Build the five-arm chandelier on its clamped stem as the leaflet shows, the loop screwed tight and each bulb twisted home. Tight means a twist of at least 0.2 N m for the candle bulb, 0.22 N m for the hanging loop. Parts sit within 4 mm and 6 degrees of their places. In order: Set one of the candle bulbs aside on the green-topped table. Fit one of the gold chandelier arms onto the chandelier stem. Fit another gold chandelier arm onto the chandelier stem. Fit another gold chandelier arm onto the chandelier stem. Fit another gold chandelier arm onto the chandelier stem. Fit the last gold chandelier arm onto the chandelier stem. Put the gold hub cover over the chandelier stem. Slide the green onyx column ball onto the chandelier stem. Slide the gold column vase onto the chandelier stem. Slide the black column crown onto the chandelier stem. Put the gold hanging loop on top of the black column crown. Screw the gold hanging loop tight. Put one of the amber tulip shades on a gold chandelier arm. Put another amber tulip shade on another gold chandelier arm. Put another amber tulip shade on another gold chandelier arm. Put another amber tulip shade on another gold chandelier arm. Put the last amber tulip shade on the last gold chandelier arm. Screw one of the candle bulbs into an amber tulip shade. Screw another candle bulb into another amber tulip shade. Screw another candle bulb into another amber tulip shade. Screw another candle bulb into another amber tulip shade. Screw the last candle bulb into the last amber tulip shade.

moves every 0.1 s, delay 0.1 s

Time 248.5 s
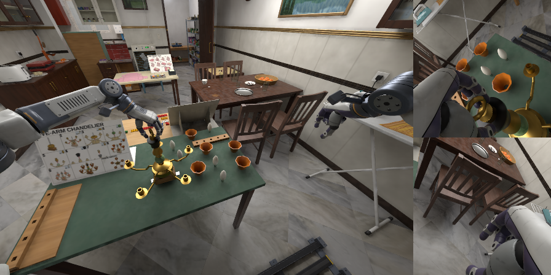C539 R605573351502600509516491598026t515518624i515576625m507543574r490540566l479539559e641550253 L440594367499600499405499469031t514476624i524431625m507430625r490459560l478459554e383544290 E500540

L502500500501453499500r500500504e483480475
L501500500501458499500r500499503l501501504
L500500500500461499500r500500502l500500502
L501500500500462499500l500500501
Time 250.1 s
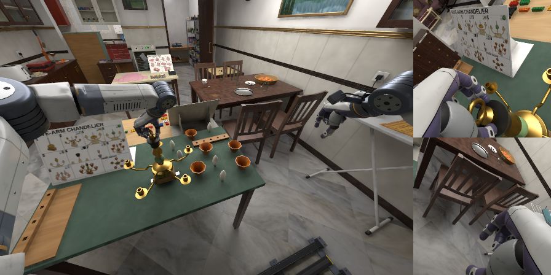C539 R605574351502600509516491598026t515518624i515576625m507543574r490540566l479539559e640550253 L440594367501600501600500495031t515476624i524430625m507430625r490460566l479460559e408530305 E500540

L501499500499467500500t500496500i500505500m500505500e525499509
L500500499499482500500i500509500
L500500499500494500500t500496500i500504500m500505500
Lt500500501i500499500m500505500
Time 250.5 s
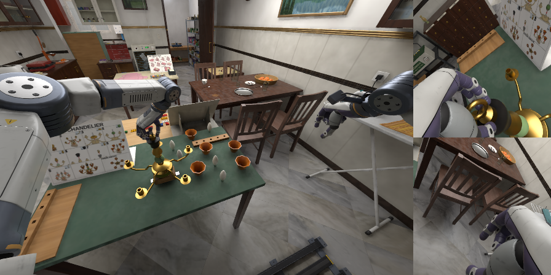C539 R605573351502600509516491598026t515518624i515576625m507543574r490540566l479539559e640550253 L440594367500600500593500535024t515474624i524435625m507434625r490460566l479460559e419530310 E500540

Lt500496499i499501499m500502499
Lt501490497i499505499m499503498r500500497l500500498
L500500500500503500500
L500500500500513500500t500493498i500503499r500500497l501500497
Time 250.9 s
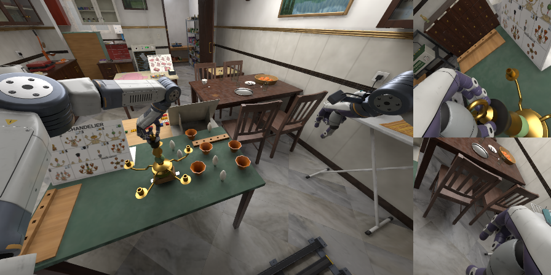C539 R605574351502600509516491598026t515518624i515576625m507543574r490540566l479539559e640550253 L440594367500600500594500534022t516472624i523435625m506436625r490460564l478460558e418530310 E500540

L500500500500527500500t500492498i500504499m500503499r500500497
L499499500500543500500t500490498i499505499m500504499r500500497l501499498e475487485
L499499500500554500500r500500497l500500498
L499499500500559500500i499505499r500500497l500500498e459489474
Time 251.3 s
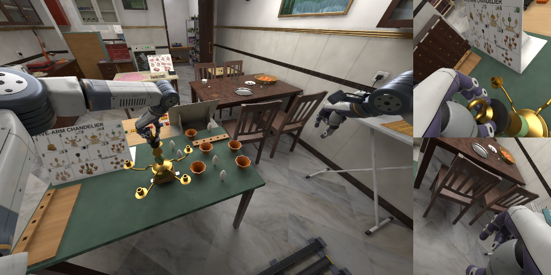C539 R605573351501600509516491598026t515518624i515576625m507543574r490540566l479539559e640550253 L440594367500600500598500478021t516473624i523436625m506436625r490460560l479460555e409526304 E500540

L500499500501559500500t499487497i499506499m500504499l500500498
L500499500501560499500t499486496i499507498m500505498r500499497l500499498e453501468
L500499500500559499500t499484496i499508498m500506498l500499498
L499499500500557500500e459512468
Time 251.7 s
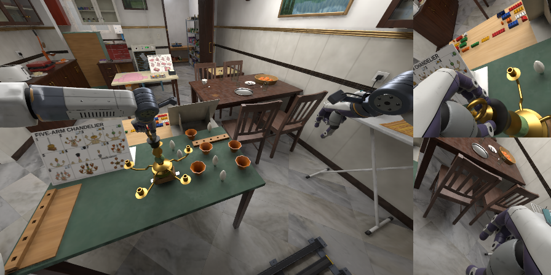C539 R605574351501600509516491598026t515518624i515576625m507543574r490540566l479539559e640550253 L440594367500600499556499417021t516472624i523436625m506436625r490459558l479459552e395525295 E500540

L499499500501554500500r499499499l500499499
L499499500501548499500
L499499500501542499500e483512484
L499499501501539499500t499486496i499509497m501507497r500498499
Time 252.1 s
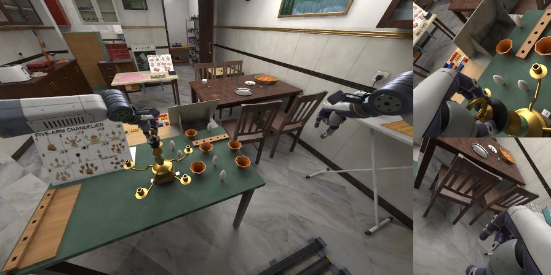C539 R605574351502600509516491598026t515518624i515576625m507543574r490540566l479539559e640550253 L440594367499600500477499403020t516471624i524435626m506435625r490458556l478458551e380532282 E500540

L499499501500538499500
L499499501500537499500
L499499501500538499500
L499499500500541499500
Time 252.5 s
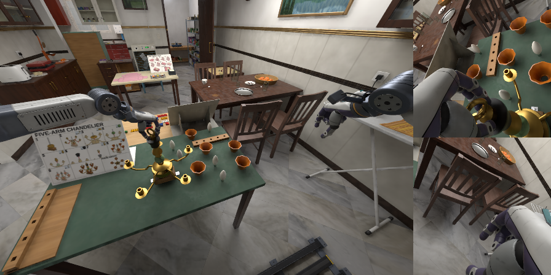C539 R605573351502600509516491598026t515518624i515576625m507543574r490540566l479539559e640550253 L440594367499600500429500429021t515471624i524436625m507435625r490457556l478458551e378539283 E500540

L500499501499544499500
L500499501499548500500
L500499500499554500500e531511533
L500499500499558499500
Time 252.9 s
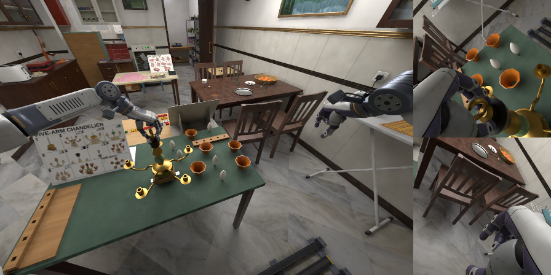C539 R605573351502600509516491598026t515518624i515576625m507543574r490540566l479539559e640550253 L440594367499600500402499481021t515471624i524436625m507435625r490457556l478458551e383545290 E500540

L500499500499560499500
L500499500499557500500e556503538
L500499500499547500500
L500499499499534500500
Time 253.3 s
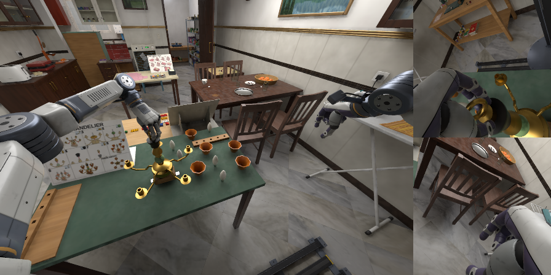C539 R605574351502600509516491598026t515518624i515576625m507543574r490540566l479539559e640550252 L440595367500600501424500565021t515471624i524436625m507435625r490457556l478458551e406548308 E500540

L500499499499518500500
Lt501489497i498507498m499506498
Lt500491497i498506498m500505498
hold
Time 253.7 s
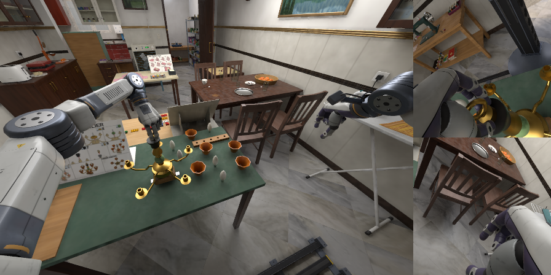C539 R605574351502600509516491598026t515518624i515576625m507543574r490540566l479539559e640550253 L440595367501600500435500576021t515472624i523436625m506435625r490457556l478458551e412548310 E500540

Lt501493498i500504499m500504499
Lt500498500i500501500m500501500
L500500500500497500500t500501500i500498500m500498500
L500500500500487500500t500503500i500496500m500496500e487496493
L500500500500474500500t500504500i500496500m500495500
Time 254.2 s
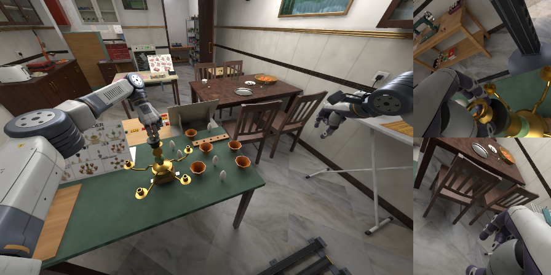C539 R605574351502600509516491598026t515518624i515576625m507543574r490540566l479539559e640550253 L440595367500600500432500573024t515473624i524434625m506434625r490457556l478458551e409548309 E500540

L499500500500458500500i500497500m500497500
L499500500500446500500i500498500r500502504l501502502
L499499499500441499500l500501503e446494459
L500499499501441499500r500502507l501502506
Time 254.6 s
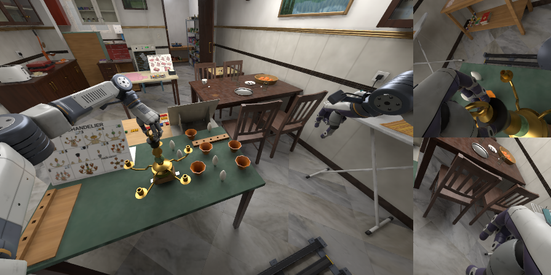C539 R605574351501600509516491598026t515518624i515576625m507543574r490540566l479539559e640550252 L440595367499600500404499529031t514477624i524431625m506430625r490457557l478459552e395547301 E500540

L501499499501444499500r500500504
L502499499501449499500r500500502l500500502
L501499500501454499500r500500502l500500502e484478476
L501500500501459499500
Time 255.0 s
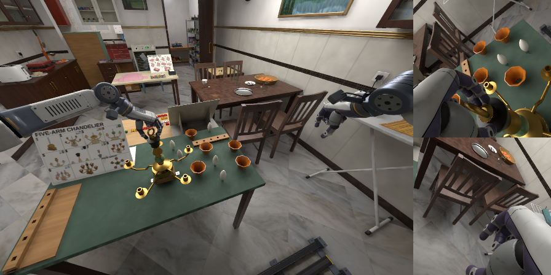C539 R605573351501600509516491598026t515518624i515576625m507543574r490540566l479539559e640550253 L440594367499600499413499451032t514477624i524430625m506430625r490459563l479461557e380543286 E500540

L500500500500462499500r500500502
L501501499500462499500r500500502l500500501
L501500500500462500500e504489501
L501500500500462500500r500501501e505501507
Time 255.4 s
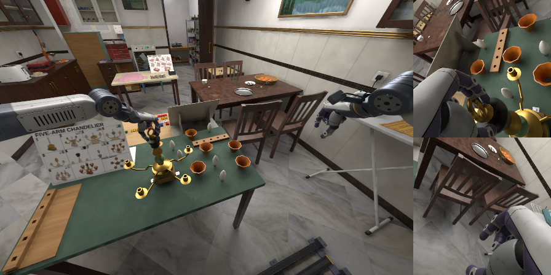C539 R605573351502600509516491598026t515518624i515576625m507543574r490540566l479539559e640550253 L440595367500600500454500411032t514477624i524430625m506430625r490459565l478461559e378534282 E500540

L500500501500459500500
L500500501500453500500
L501500501500447500500
L501500501499443500500e538488533
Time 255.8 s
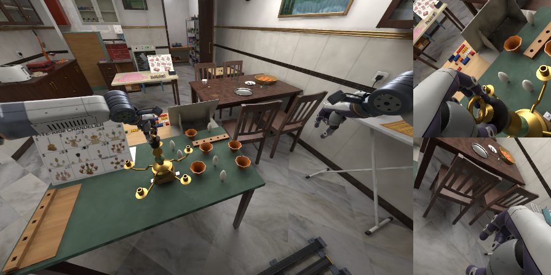C539 R605574351502600509516491598026t515518624i515576625m507543574r490540566l479539559e641550253 L440595367501600500522500403032t514477624i524430625m506430625r490460566l478461559e386532289 E500540

L501500501499441501500
L500500500499439501500e548493534
L500501499499439500500
L500501500498440500500e545506528
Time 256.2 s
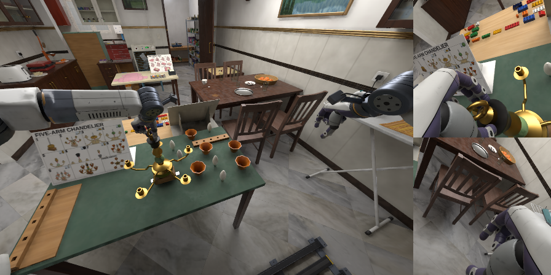C539 R605574351502600509516491598026t515518624i515576625m507543574r490540566l479539559e640550253 L440594367501600501589500453032t514477624i524430625m506430625r490460566l478461559e403529302 E500540

L501501499498443500500e545501523
L501501499498454500500e537499516
L501499499499466500500t501495500i500505500m500505500
L500500499499482500500e513501505
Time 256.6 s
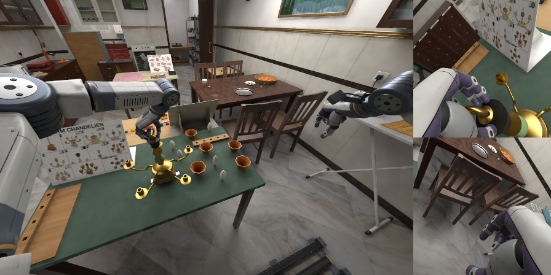C539 R605574351502600509516491598026t515518624i515576625m507543574r490540566l479539559e640550253 L440594367500600500597500526031t515477624i524430625m506430625r490460566l478461559e417530309 E500540

L500500500t500495500i500505500m500505500
Lt500501500i500505500m500505500
Lt500496499i500502499m500502499
Lt501489497i499504499m500504498r500499498l501500498
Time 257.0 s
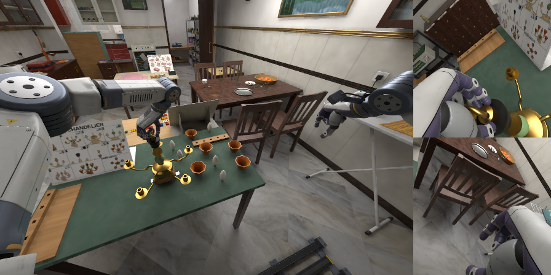C539 R605573351502600509516491598026t515518624i515576625m507543574r490540566l479539559e640550253 L440594367500600500594500535024t515474625i524435626m506435626r490460566l478461559e419530310 E500540

Lt502482495i499506498m499506497r500500497
Lr500500497l501499497
L500500500500503500500t502483496i499508498m500508497r500500497
L499500500500513500500r500500497l500500498
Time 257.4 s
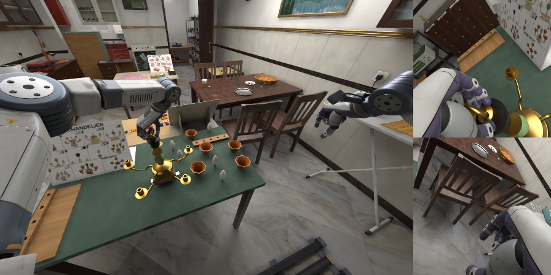C539 R605574351502600509516491598026t515518624i515576625m507543574r490540566l479539559e640550253 L440594367500600500594500534021t515471624i524436625m506436625r490460563l479460556e419530310 E500540

L499500500501526500500r500500497l500500498
L499500500501542500500t501484495r500500497l500500498
L499500500500554500500e465486479
L499500500500559500500r500499497l500499498
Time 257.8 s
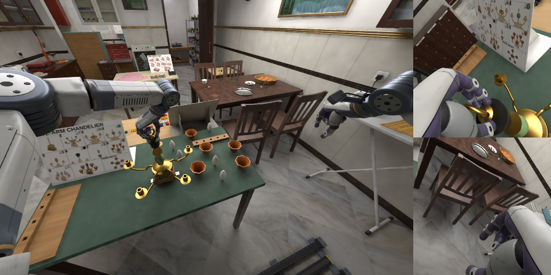C539 R605574351501600509516491598026t515518624i515576625m507543574r490540566l479539559e640550253 L440594367500600500599500489020t516472624i524436625m506436625r490460559l479460554e409526304 E500540

L500500500500560500500e456495471
L500499500501559500500
L500499500501559500500r500499499l500499499e455508467
L500499500500556499500
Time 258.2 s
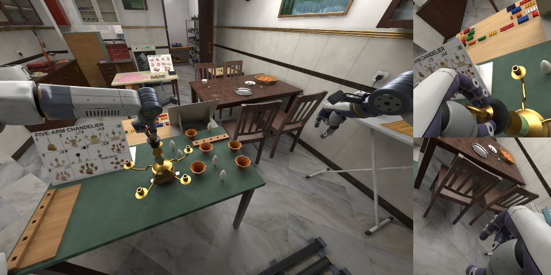C539 R605573351501600509516491598026t515518624i515576625m507543574r490540566l479539559e640550253 L440594367500600500556500417020t516471624i524436625m506436625r490459557l478459552e391526292 E500540

L500499500500554499500e467514472
L500499500501548499500t500484495r499499499l500500499
L500499500501542499500
L500499500500539499500
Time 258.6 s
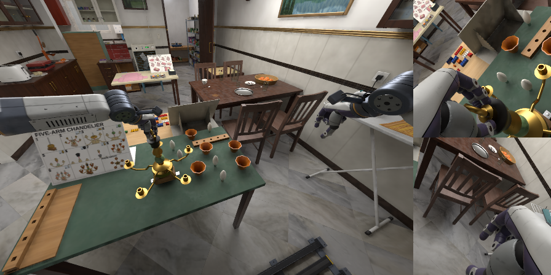C539 R605573351502600509516491598026t515518624i515576625m507543574r490540566l479539559e640550253 L440595367499600500485500401020t516471624i524436626m506436625r490458556l478458551e380532282 E500540

L500499500500538499500
L500499500501538499500
L500499500501539500500
L500499500500541500500
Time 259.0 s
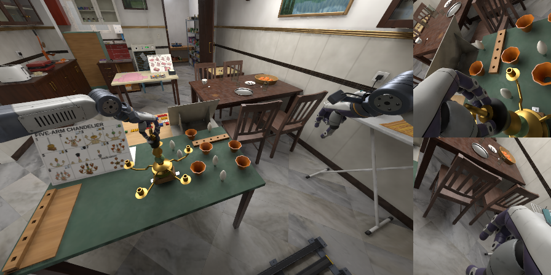C539 R605573351502600509516491598026t515518624i515576625m507543574r490540566l479539559e640550253 L440595367500600500435500424020t516471624i524436626m506436625r490458556l478458551e378540283 E500540

L500499500500545500500
L500499500500548500500e521513527
L500499500500553500500
L500499500501558500500t499485496i498509497r500499500
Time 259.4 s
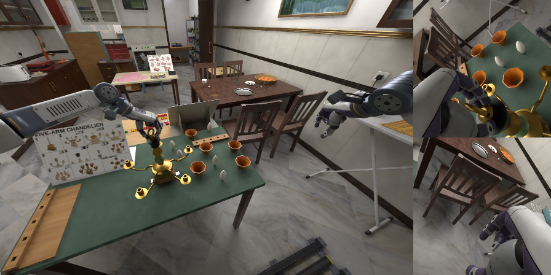C539 R605573351502600509516491598026t515518624i515576625m507543574r490540566l479539559e640550253 L440595367500600499404500472020t516471624i524436626m506436625r490458556l478458551e383545290 E500540

L500500500501561500500e551504540
L500500500500558501500
L500499500500547501500
L500499499500533501500
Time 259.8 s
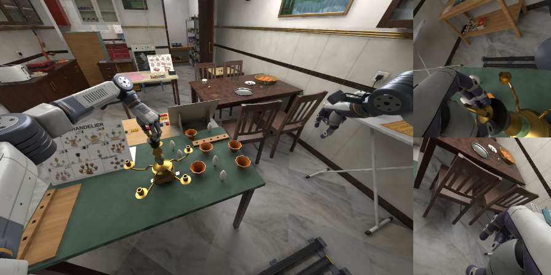C539 R605573351502600509516491598026t515518624i515576625m507543574r490540566l479539559e640550253 L440595367501600500415500553020t515471624i524436625m506436625r490457556l478458551e402547306 E500540

L500499499500518501500
hold
hold
hold
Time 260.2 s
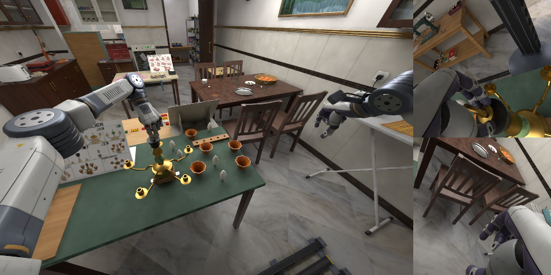C539 R605573351502600509516491598026t515518624i515576625m507543574r490540566l479539559e640550253 L440595367501600500435501576020t515472624i524436625m506436625r490457556l478458551e412548310 E500540

L500500500t500489497i499505498m500505498
L500500500500498501500t500497499i500502499m500502499
L500500500500489500500t500501500i500499500m500499500
L500500500500476500500t500503500i500497500m500497500e475497488
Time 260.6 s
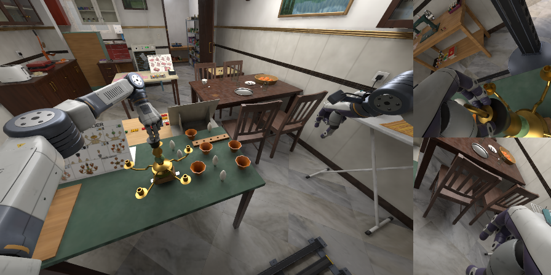C539 R605573351502600509516491598026t515518624i515576625m507543574r490540566l479539559e640550253 L440595367500600500430500572023t515473624i524435625m507435625r490457556l478458551e410548310 E500540

L499500500500461500500t500504500i500495500m500495500
L499500499500450500500
L499499499500443499500m500497500r500502502l500501502e446498461
L499499499501442499500r500503504l500501503
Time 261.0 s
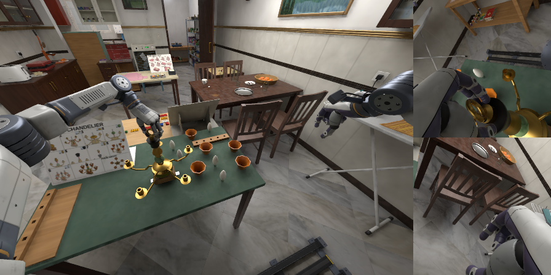C539 R605573351501600509516491598026t515518624i515576625m507543574r490540566l479539559e640550253 L440595367499600500403499523031t515477624i524431625m507431625r490457556l478458551e397547302 E500540

L500499499501445499500r500503504l501502506e462490463
L501499500501448499500r500501506l501501504e472480466
L501500500501453499500
L501500500501458499500r500499503l500500502
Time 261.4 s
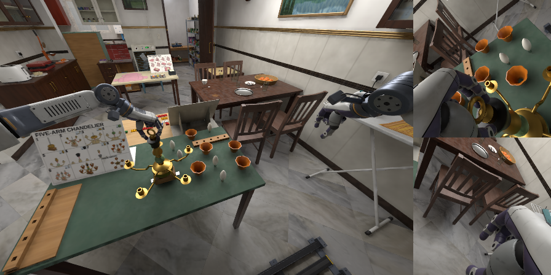C539 R605573351502600509516491598026t515518624i515576625m507543574r490540566l479539559e640550253 L440595367499600500419499442032t515477624i524430625m507430625r490460563l478460556e379540285 E500540

L501500500500461499500r500500502e496479488
L501500500500462499500r500500502l500500502
L501500500500462500500e503486499
L501500500500462500500e504499505
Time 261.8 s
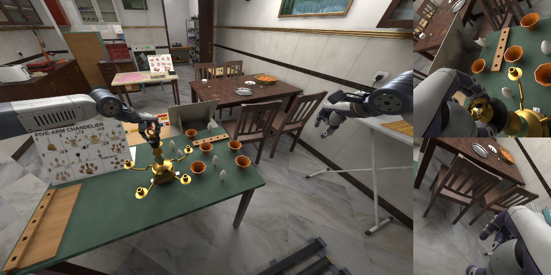C539 R605573351502600509516491598026t515518624i515576625m507543574r490540566l479539559e640550253 L440595367500600500463500407032t515477624i524430625m507430625r490460565l478460559e379533282 E500540

L500500500500459500500
L500501501500453500500l501501501
L500500501500449500500
L501500501499446500500
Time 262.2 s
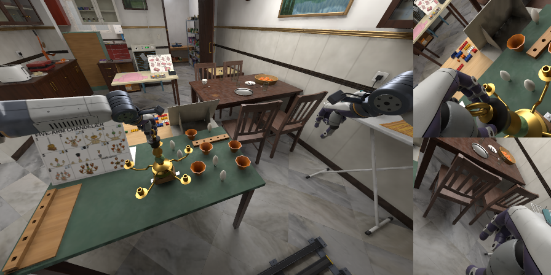C539 R605573351502600509516491598026t515518624i515576625m507543574r490540566l479539559e641550253 L440595367501600500526500404032t515477624i524430625m507430625r490460566l479461559e385531288 E500540

L501500500499443501500
L501500500499442501500e545493534
L500501500499442501500
L500501500499442500500e544503528
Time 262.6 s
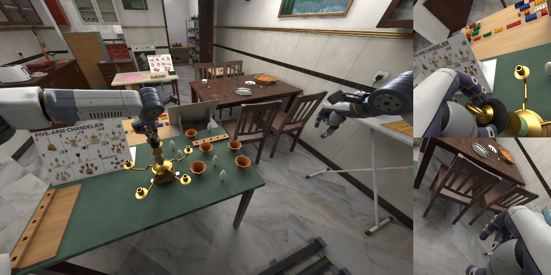C539 R605574351502600509516491598026t515518624i515576625m507543574r490540566l479539559e640550253 L440595367501600501589500454032t515477624i524430625m507430625r490460566l479461560e401529301 E500540

L500501499499448500500
L501500499498459500500e532502516
L501500499498472500500e524497509
hold
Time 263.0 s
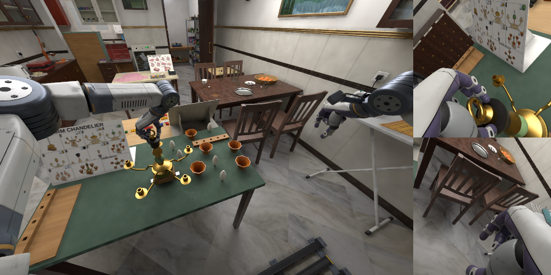C539 R605574351502600509516491598026t515518624i515576625m507543574r490540566l479539559e640550253 L440595367500600500599500514032t515477624i524430625m507430625r490460566l479461560e414530308 E500540

L500500500500497500500
hold
Lt500495500i500504500m500505500
L500500500
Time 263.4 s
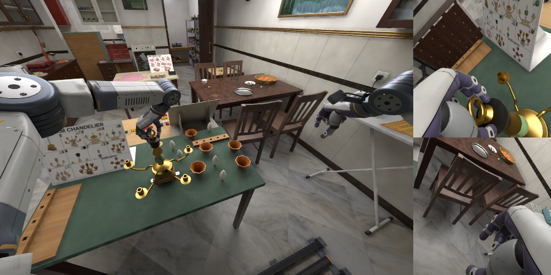C539 R605573351502600509516491598026t515518624i515576625m507543574r490540566l479539559e640550253 L440595367500600500599500516030t515476624i524431625m507431625r490460566l479461560e415529308 E500540

Li500504500m500505500
Lt500501500i500504500m500505500
Li500504500m500501500
Lt500497499i499500500m500502499
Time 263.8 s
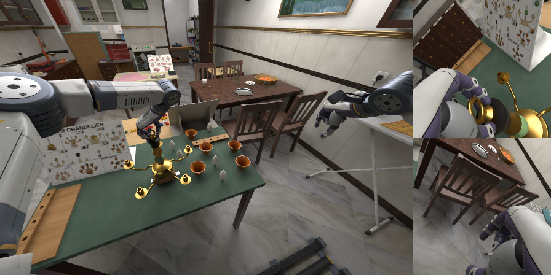C539 R605573351502600509516491598026t515518624i515576625m507543574r490540566l479539559e640550253 L440594367500600500599500516024t515475624i524436625m507435626r490460566l479461560e415529308 E500540

Lt501490498i499503499m500504498r500500498l500500498
Lt501487497i499504498m499506497r500500497l501500497
L500500500500505500500i499505498r500500497
L500500500500515500500i499506498m500507497r500500497l501499497
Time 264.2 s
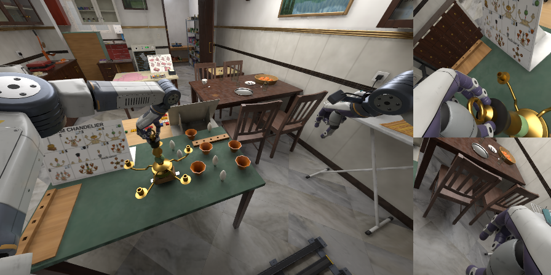C539 R605573351502600509516491598026t515518624i515576625m507543574r490540566l479539559e640550253 L440595367500600500599500514021t515472624i524436625m506436625r490460563l479461557e415529308 E500540

L500499500500529500500t501489497r500500497
L500499500500543500500t500488497r500500497l500500498e472489483
L500499500501552500500r500500497l500500498
L500499500501556500500l500500498e459494473
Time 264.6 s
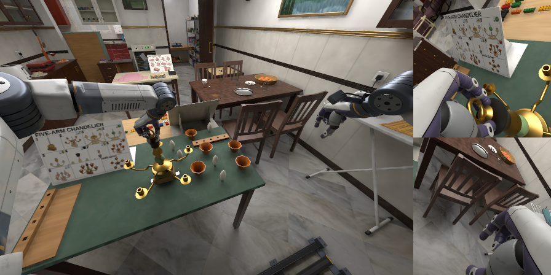C539 R605574351501600509516491598026t515518624i515576625m507543574r490540566l479539559e640550253 L440595367500600500591500458021t515472624i523436625m507436625r490460560l479460554e404526302 E500540

L500499500500556500500t500487497r500499497l500499498
L500499500500556500500i499507499l500499498e458505468
L500499500501555500500t500485496i499507498m499508497
L500499500501553499500t500484495i499508498r500499499l500499499
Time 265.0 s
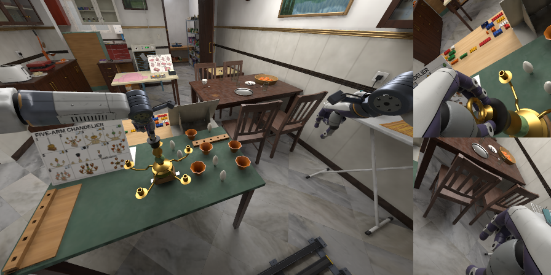C539 R605574351502600509516491598026t515518624i515576625m507543574r490540566l479539559e640550253 L440595367499600500532500405021t516472624i523436625m506436625r490459557l478459552e387528289 E500540

L500499500500550499500e473514476
L500499500500545499500r500498499
L500499500501541500500
L500499500501538499500
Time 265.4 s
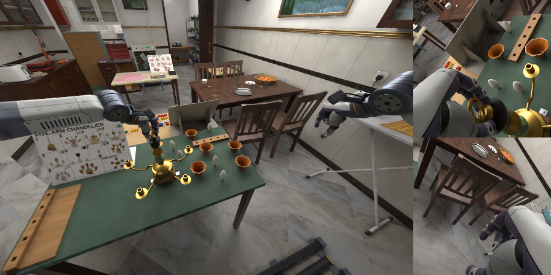C539 R605573351502600509516491598026t515518624i515576625m507543574r490540566l479539559e641550253 L440595367499600500472500404020t516471624i524436625m506436625r490458556l478459551e380533283 E500540

L500498500500538499500
L500498500500538500500t499485495r499499500
L500499500500540500500
L500499500500543500500
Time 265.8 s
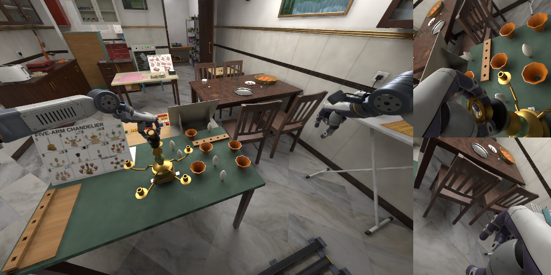C539 R605574351502600509516491598026t515518624i515576625m507543574r490540566l479539559e640550253 L440595367500600500421500439020t515471624i524436625m506436625r490457556l478459551e379542284 E500540

L500499500500547500500
L500499500500551500500e528510531
L500499500500554500500
L500499500501556501500
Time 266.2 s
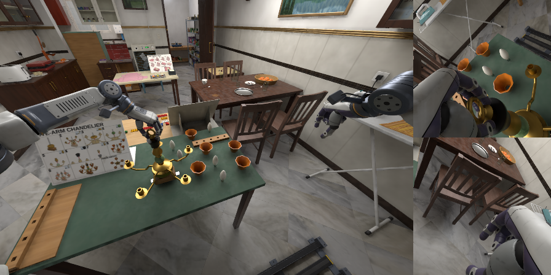C539 R605574351502600509516491598026t515518624i515576625m507543574r490540566l479539559e640550253 L440595367500600500400500496020t515471624i524435625m506436625r490457556l478459551e385546292 E500540

L500499500500555501500t498486496m500508497e552503537
L500499499500545501500
L500499499500533501500
L500499499500519501500
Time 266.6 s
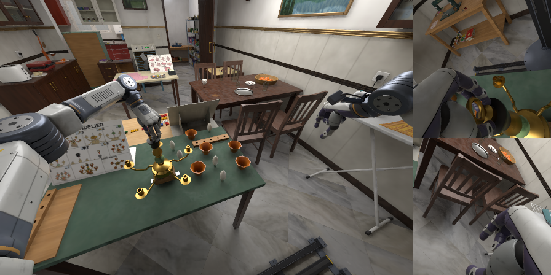C539 R605574351502600509516491598026t515518624i515576625m507543574r490540566l479539559e640550252 L440595367502600500424501565020t515471624i524436625m506436625r490457556l478459551e406549308 E500540

hold
hold
hold
Lt499492498i500504499m500504499
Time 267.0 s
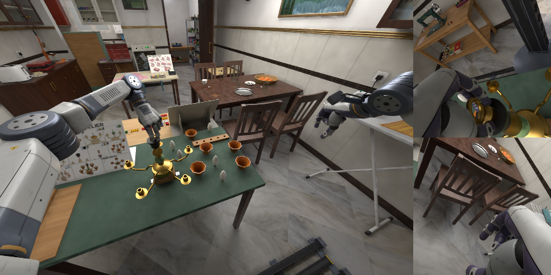C539 R605574351502600509516491598026t515518624i515576625m507543574r490540566l479539559e640550253 L440595367501600500429501570021t514472624i524436625m506436625r490457556l478459551e409549309 E500540

Lt501500500i500501500m500501500
Lt500502500i500498500m500498500
L500499500t500504500i500496500m500496500
Li500496500m500496500
Lm500497500
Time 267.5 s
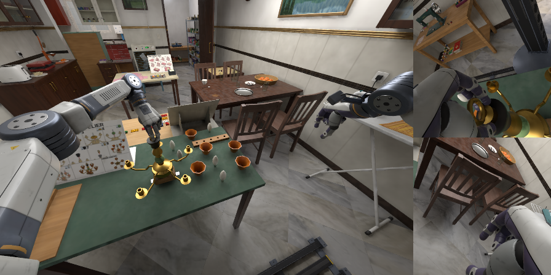C539 R605574351502600509516491598026t515518624i515576625m507543574r490540566l479539559e640550253 L440595367501600500429500570028t514476624i524432625m506432626r490457556l478459551e409549309 E500540

Li500498500m500498500r500502503l500500503
Lr500501503l500501503
L500500500500494500500t501505500i500494500m500494500r500502506l501502506
L500501500500483500500i500494500r500501503l501501503e482499491
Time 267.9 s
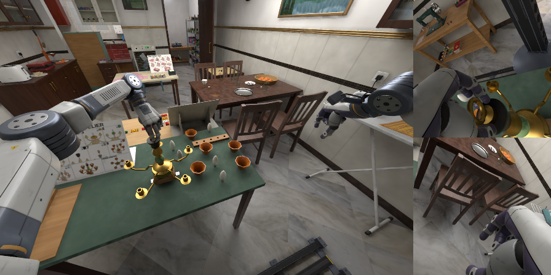C539 R605574351502600509516491598026t515518624i515576625m507543574r490540566l479539559e640550253 L440595367500600500428500569031t514477624i524430625m506430626r490458559l478459554e409549309 E500540

L499501500500469500500r500500502l500500503
L499500500500455500500r500500502l500500502e455496471
L499498499500446500500
L499497499500444499500r500500502
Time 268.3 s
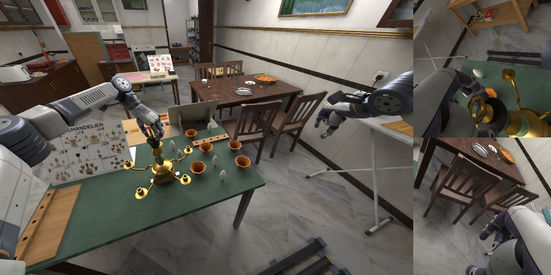C539 R605574351502600509516491598026t515518624i515576625m507543574r490540566l479539559e640550253 L440595367499600500401499515041t515481624i524425625m506425626r490459563l478460558e392547298 E500540

L500496500501445499500r500500502l501500501e462491464
L501495500501449499500e472482468
L501495500501452499500e481478474
L500496500501457499500r500501501e488479480
